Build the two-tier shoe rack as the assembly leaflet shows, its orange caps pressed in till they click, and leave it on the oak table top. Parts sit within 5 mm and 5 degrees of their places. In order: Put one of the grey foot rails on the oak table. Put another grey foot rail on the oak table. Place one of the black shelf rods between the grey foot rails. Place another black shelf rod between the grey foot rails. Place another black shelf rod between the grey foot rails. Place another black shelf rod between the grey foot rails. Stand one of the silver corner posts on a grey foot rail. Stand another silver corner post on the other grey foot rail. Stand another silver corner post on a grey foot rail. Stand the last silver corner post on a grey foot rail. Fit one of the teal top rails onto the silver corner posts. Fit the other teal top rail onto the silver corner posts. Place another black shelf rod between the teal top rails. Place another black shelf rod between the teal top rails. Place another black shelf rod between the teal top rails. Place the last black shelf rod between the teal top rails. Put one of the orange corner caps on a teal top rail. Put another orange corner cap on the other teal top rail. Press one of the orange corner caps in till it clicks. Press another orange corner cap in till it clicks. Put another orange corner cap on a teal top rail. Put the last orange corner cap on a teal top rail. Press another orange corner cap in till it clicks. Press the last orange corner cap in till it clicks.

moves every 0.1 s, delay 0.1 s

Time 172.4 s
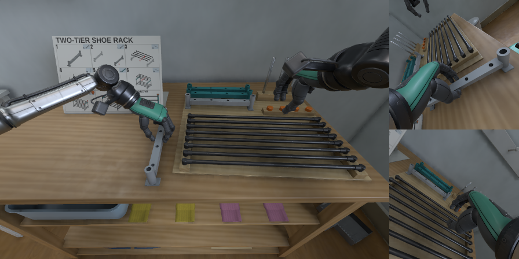C541 R559557340501597525501475597030t515524624i524569625m507569625r490540566l478539560e619548253 L472590345504600498400504499026t515474624i524433625m506433626r490457556l478458551e401545279 E500527

R500498500 L500481500r500501504l501501503
L499468500500499499500l501501505
L498460499501497499500r500502503l501501504
R500499500 L495462499501493499500r500502503l501501504
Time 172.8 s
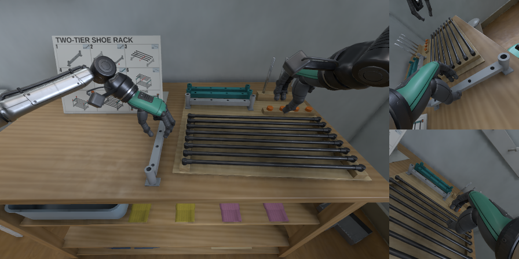C541 R559556340501597525501475597030t515524624i524569625m507569625r490540566l478539560e618548253 L472583345505600498400505498031t515476624i524430625m506429626r490459561l478460555e400543279 E500527

L491474498501487499500r500501503l500500502e484487488
L487485498502482498500
L486490498502480498500r500499501
L487491498502480498500r500499501
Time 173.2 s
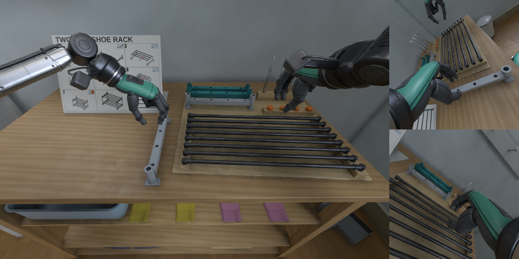C541 R559556340501597525501475597030t515524624i524569625m507569625r490540566l478539560e618548253 L469571344506600502402507481032t515476624i524430625m506429626r490461565l478461559e394537274 E500527

L488491497503481498500r500499501
L487491497503481498500
L487491498502481498500
L487492498502480498500
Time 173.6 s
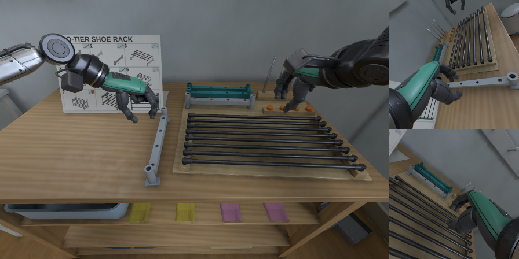C541 R559556340501597525501475597030t515524624i524569625m507569625r490540566l478539560e618548253 L463568344508599507411511455032t515476624i524430625m506429626r490460566l478461559e386536266 E500527

L487492498503480498500
L487491498503481498500
L488491498502481498500
L488491498502480498500e493493487
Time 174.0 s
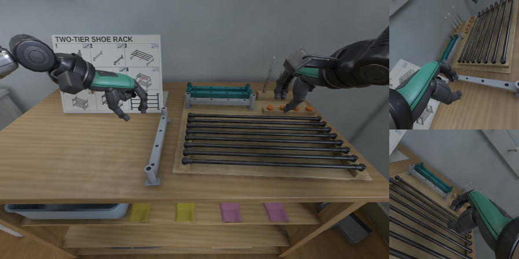C541 R559556340501597525501475597030t515524624i524569625m507569625r490540566l478539560e618548253 L457564343508599514430516430032t515476624i524430625m506429626r490460566l478461559e381534257 E500527

L487492498502480498500
L487491497502481498500
L488492497502481498500
L488491498503480498500
